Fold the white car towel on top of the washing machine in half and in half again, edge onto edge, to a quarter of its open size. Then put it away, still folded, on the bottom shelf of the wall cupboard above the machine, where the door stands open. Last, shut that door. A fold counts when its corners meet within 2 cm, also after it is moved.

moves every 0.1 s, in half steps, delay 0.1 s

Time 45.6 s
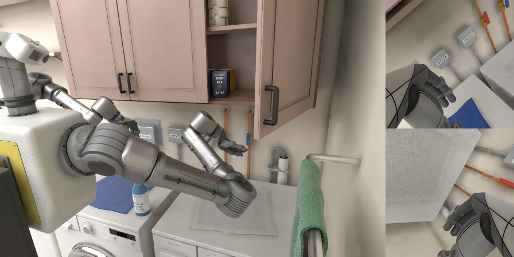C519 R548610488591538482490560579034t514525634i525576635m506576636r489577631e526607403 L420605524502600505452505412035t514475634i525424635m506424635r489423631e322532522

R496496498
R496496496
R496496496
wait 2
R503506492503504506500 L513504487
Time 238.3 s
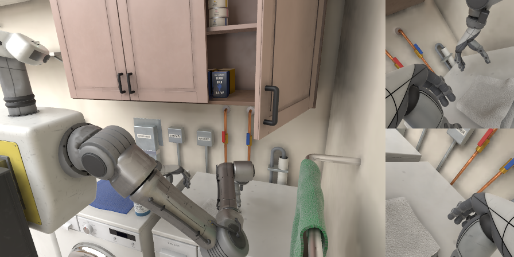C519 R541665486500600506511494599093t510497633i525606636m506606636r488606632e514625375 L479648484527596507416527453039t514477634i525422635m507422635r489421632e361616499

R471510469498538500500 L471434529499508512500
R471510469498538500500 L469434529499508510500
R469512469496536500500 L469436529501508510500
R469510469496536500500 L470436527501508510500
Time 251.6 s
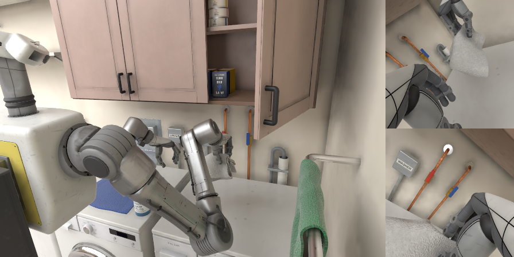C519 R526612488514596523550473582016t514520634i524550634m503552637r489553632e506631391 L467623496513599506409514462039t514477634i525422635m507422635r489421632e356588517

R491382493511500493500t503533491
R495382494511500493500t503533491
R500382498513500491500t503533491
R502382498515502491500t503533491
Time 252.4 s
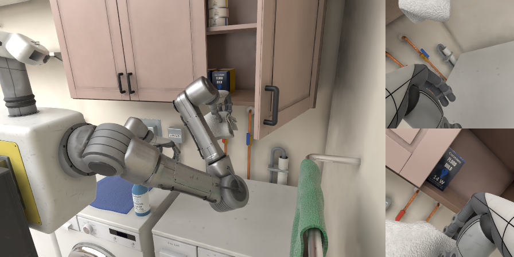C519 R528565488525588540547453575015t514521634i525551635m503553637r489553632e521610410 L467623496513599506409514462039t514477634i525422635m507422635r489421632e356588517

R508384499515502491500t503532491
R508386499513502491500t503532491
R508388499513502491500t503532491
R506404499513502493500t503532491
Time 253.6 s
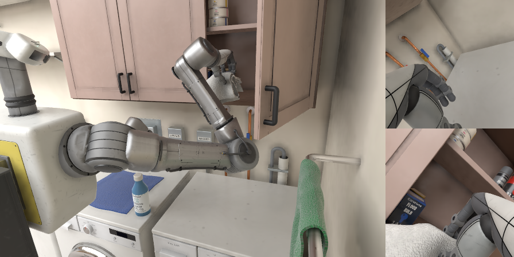C519 R532529489534579551544438566015t514522633i525551635m503553637r489554632e531583421 L467623496513599506409514462039t514477634i525422635m507422635r489421632e356588517

Rt503531491
R510496501t503531491
R531496505t503531491
R553496513t503531491
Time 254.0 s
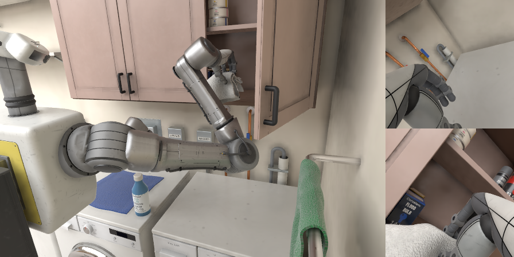C519 R534528489534579551543438566015t514522633i525551635m503553637r489554632e531583421 L467623496513599506409514462039t514477634i525422635m507422635r489421632e356588517

R570498519t503531491
R577500527t503531491
R578502535502500498500t503531491
R574502541t503531491
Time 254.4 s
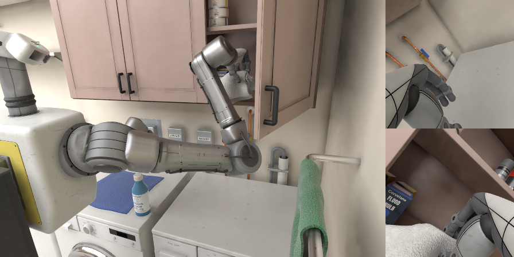C519 R548529494533579551544439566015t514522633i525551635m503553637r489554632e532584418 L467623496513599506409514462039t514477634i525422635m507422635r489421632e356588517

R571504545t503531491
R567506550t503531491
R565512554500502500500t503531491
R560516559498506502500t503531491
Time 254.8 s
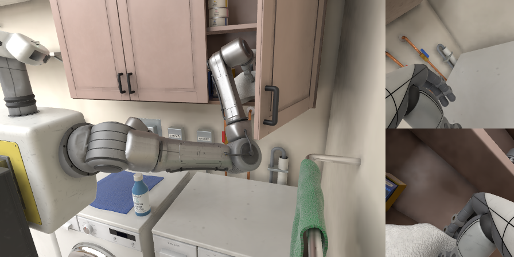C519 R564531504533579551543439566015t514522633i525551635m503553637r489554632e532582419 L467623496513599506409514462039t514477634i525422635m507422635r489421632e355588517

R552520563496508502500t503531491
R545522568494508503500t503531492
R541526568494508503500t503531492
R534526563494508505500t503531492
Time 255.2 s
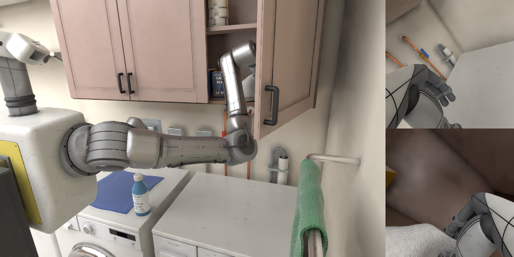C519 R575536517533583546548444567015t514521633i525551635m503553637r489553632e530578425 L467623496513599506409514462039t514477634i525422635m507422635r489421632e355588517

R527522554494504505500t503532492
R521518550494502505500t503532492
R519518546494502503500t503532491
R514518545494502503500t503532491
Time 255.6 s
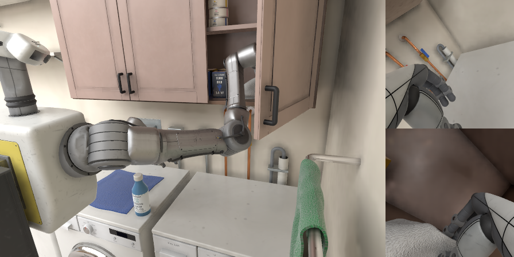C519 R582541529531586541552449569015t514521634i525551635m503553636r489553632e528573433 L467623496513599506409514462039t514477634i525422635m507422635r489421632e355588517

R512518541496500504500t503532491
R507510529498500502500t503532491
R501502512t503532491
R496498500500502500500t503532491
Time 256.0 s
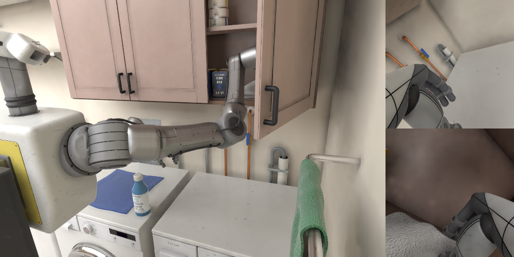C519 R585545536529588538553453570015t514521634i525551635m503553636r489553632e525568439 L467623496513599506409514462039t514477634i525422635m507422635r489421632e356588517

Rt503532491
Rt503532491
R496496500t502529492i496488494m502492495r500502500
R496494502t501514497i500508501m503508499r500516502
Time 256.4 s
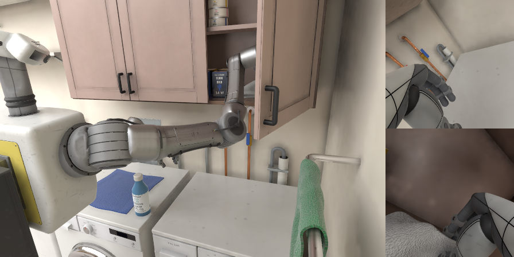C519 R585545536529588538553453570015t514521634i525551635m503553636r489553632e525568439 L467623496513599506409514462039t514477634i525422635m507422635r489421632e356588517

R496492500500500500500t499497500i502530502m501529501r499534502
R496492500t498491501i503535501m501532501r500533499
Rt498487501i501527499m501524498
R498494500i500516498m501515497r501509498
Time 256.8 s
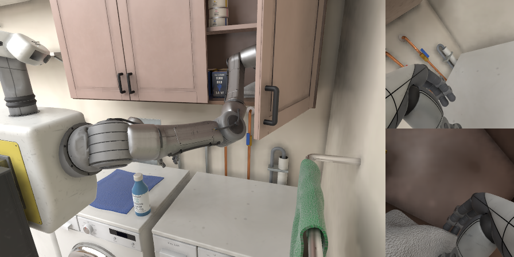C519 R585544536529588537553453570049t513517634i525581637m506582637r488585633e524567440 L467623496513599506409514462039t514477634i525422635m507422635r489421632e356588517

R498494500t500497499i500505499m501506498
Rm500502500r500501500
R496494498t500501500i500499500
R496494498
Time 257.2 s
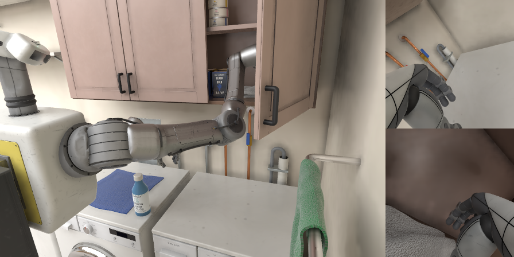C519 R585543537529588538553453570063t512512634i525590635m507590635r489590631e524566440 L467623496513599506409514462039t514477634i525422635m507422635r489421632e356588517

R498492500
hold
R498494500
R496494498
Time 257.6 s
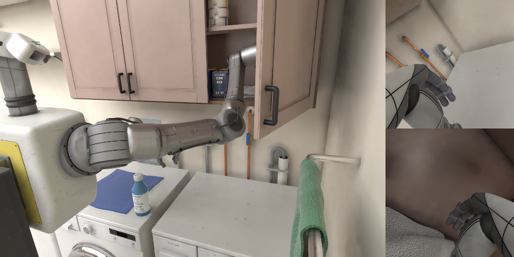C519 R585543537529588537554453570062t512512634i525590635m507590635r489590631e524565441 L467623496513599506409514462039t514477634i525422635m507422635r489421632e356588517

R496494498
R496494498
hold
hold
